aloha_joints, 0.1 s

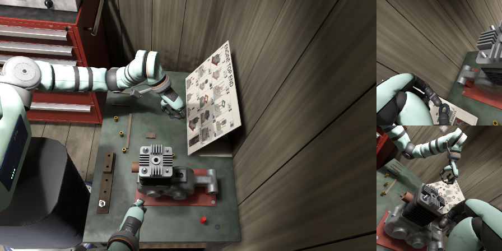R joints 94 91 -64 113 146 -60 -12, 475 -184 1081, 8 19 -98, 36 91 21, 15, tips 14 20 91, 14 58 92, 6 36 62. L joints 69 33 -8 104 101 -140 70, 568 152 1054, 3 -1 -100, -90 44 -3, 7, tips 14 -25 91, 15 -51 92, 6 -38 53. Torso joints 189. Base. Camera 512 -331 1797, 12 51 -85, 99 -2 13
[1.203, 0.574, -0.131, 1.808, 1.766, -2.438, 1.220, 0.08, 0.014, -0.025, 0.091, 0.015, -0.051, 0.092, 0.006, -0.038, 0.053, 1.643, 1.580, -1.121, 1.974, 2.543, -1.054, -0.212, 0.19, 0.014, 0.020, 0.091, 0.014, 0.058, 0.092, 0.006, 0.036, 0.062, 0.189, 0.000, 0.000, 0.000]

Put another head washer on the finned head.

[1.274, 0.474, -0.172, 1.762, 1.774, -2.417, 1.152, 0.00, 0.015, -0.030, 0.088, 0.016, -0.046, 0.090, 0.006, -0.038, 0.053, 1.644, 1.581, -1.120, 1.975, 2.544, -1.055, -0.212, 0.19, 0.014, 0.020, 0.091, 0.014, 0.058, 0.092, 0.006, 0.037, 0.062, 0.188, 0.000, 0.000, 0.000]
